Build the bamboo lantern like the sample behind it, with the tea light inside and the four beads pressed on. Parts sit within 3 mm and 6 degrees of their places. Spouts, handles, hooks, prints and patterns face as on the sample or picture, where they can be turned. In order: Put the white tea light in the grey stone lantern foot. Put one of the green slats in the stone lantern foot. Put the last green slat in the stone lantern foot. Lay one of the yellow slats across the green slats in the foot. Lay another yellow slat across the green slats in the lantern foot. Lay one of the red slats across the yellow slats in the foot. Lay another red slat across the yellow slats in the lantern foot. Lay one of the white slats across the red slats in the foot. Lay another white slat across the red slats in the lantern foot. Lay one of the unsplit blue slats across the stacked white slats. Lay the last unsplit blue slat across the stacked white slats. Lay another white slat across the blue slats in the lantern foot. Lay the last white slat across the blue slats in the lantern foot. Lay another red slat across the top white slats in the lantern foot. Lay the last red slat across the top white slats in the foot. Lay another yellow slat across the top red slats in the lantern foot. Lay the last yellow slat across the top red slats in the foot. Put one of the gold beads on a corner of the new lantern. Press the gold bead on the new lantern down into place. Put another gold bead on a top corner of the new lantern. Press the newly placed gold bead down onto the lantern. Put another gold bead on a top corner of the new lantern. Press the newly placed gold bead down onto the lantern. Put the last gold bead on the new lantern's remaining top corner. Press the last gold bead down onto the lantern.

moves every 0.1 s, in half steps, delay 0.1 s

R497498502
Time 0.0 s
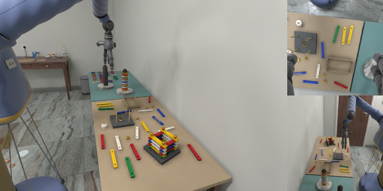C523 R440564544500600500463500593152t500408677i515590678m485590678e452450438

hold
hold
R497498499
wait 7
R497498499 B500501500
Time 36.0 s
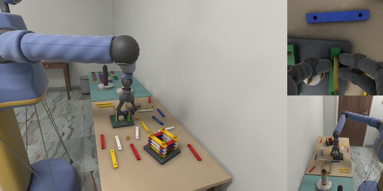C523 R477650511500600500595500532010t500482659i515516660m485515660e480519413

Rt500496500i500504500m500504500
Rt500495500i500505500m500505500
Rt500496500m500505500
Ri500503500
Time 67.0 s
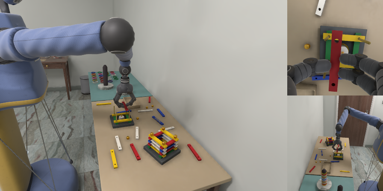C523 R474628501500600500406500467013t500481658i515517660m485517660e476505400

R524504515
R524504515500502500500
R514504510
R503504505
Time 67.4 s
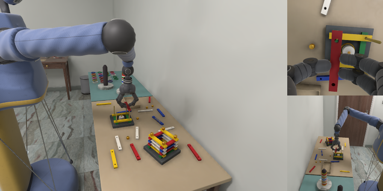C523 R479629503500600500405500468013t500481658i515517660m485517660e476506402

R498504501
R497506499e500500500
R497510499e501502504
R497516502e502512503
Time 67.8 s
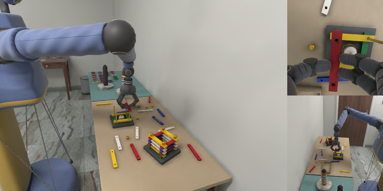C523 R479631503500600500405500468013t500481658i515517660m485517660e477507403

R497524502
R498536501
R498546501
R497552499
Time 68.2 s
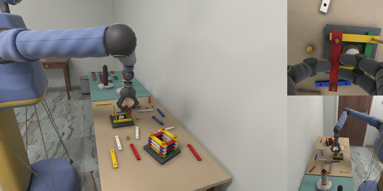C523 R479638504500600500405500468013t500481658i515517660m485517660e477510404

R498546501
R496532501
R497518502
R498508501
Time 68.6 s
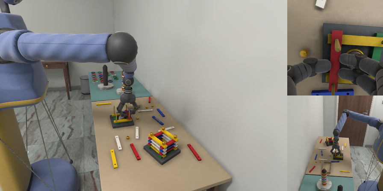C523 R479647504500600500405500468013t500481658i515517660m485517660e478516405

hold
hold
Rt500504499m500497499
Rt500501500i500499500m500499500
Rt500499500i500501500m500501500
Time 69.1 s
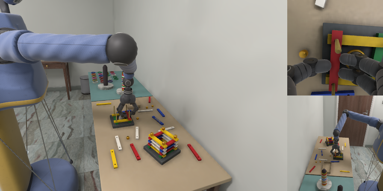C523 R479648504500600500405500468013t500481658i515517660m485517660e478517405

Rt500498500i500502500m500502500
Rt500497500i500503500m500503500
Rt500497500i500503500m500503500
hold
Rm500502500
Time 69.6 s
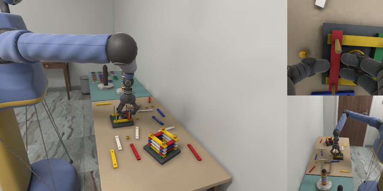C523 R479648504500600500405500468019t500478658i515520660m485520660e478517405

R496492501i500501500
R496474501
R498452501e496470493
R500420500e492452488
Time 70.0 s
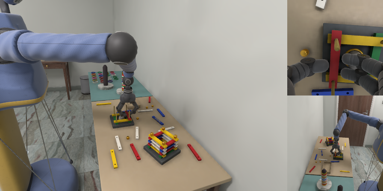C523 R479645504500600501405500468022t500477658i515522660m485522660e478516405

R500398493e487446477
R508416454e478458440
R518452414498498501500e470482410
R527478387e461496389
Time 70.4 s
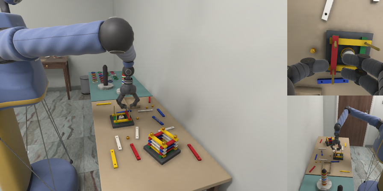C523 R480628497500600501405501468022t500477658i515522660m485522660e475505398

R528492382500498500500e456504393
R528498382
R527496384497496499500
R526496383
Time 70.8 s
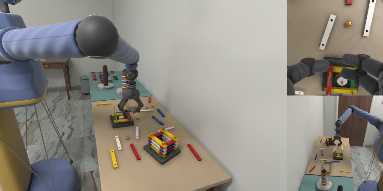C523 R487626471500600501406500466022t500477658i515522660m485522660e465505374

R527496380e441514402
R527496380500498500500e437512407
R528496382e437516415
R528498382497498499500e440522422
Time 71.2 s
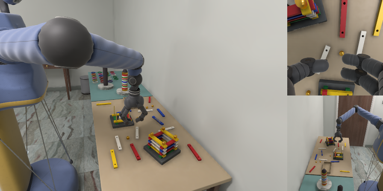C523 R493626445499600501407500464022t500477658i515522660m485522660e452508353

R529502383e440524427
R525524393499498498500e447528441
R521546405e458532454
R513550436497498499500e479526478
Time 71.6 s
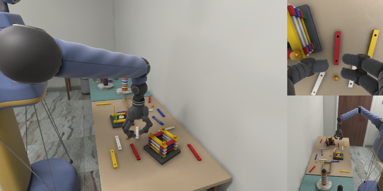C523 R499630420499600501407500463022t500477658i515522660m485522660e439513337

R507542467e492512491
R501524490e498510497
hold
hold
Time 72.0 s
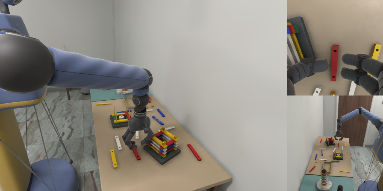C523 R500638413499600500408500462022t500477658i515522660m485522660e436517334

hold
R497514502
R495532503
R494542502
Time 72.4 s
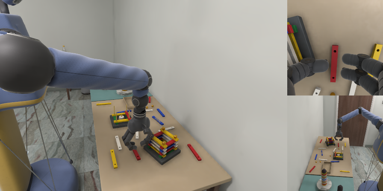C523 R500640414500600500408500462022t500477658i515522660m485522660e436517334

R493546500
R493548500501498497500
R494548502
R496538501e505524504
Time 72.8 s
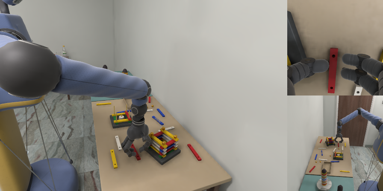C523 R499651414500600500408500461022t500477658i515522660m485522660e438520336

R496528501500500500500e504524502
R493518500
R493510500
R496506501
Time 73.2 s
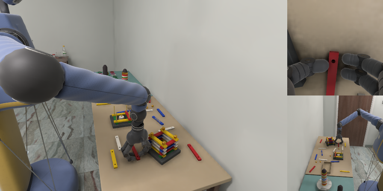C523 R499657414500600500408500461022t500477658i515522660m485522660e439524336

R500502500
R501500502
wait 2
Rt500505500i500496500m500495500
hold
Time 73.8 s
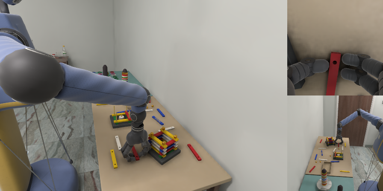C523 R499658414500600500408500461022t500477658i515522660m485522660e439524337

Ri500496500
R498498501t500498501i500501501m500496501
Rt500499500i500499500m500499500
Rt500502499i500498499m500499499
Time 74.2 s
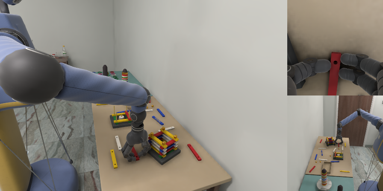C523 R499658414500600500408500461015t500480658i515519660m485518660e439524337

Rt500505497i500496498m500498498
hold
Rt500505498i500496499m500497499
hold
